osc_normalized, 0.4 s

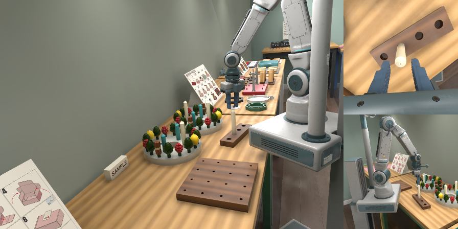R 345 134 180, 8 0 -100, -8 -100 0, 33. Base. Camera -548 968 559, 83 -46 -31, -52 -85 -12

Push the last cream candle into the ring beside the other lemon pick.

[0.000, -0.001, -0.057, 0.000, 0.000, 0.000, 0.39, 0.000, 0.000, 0.000]
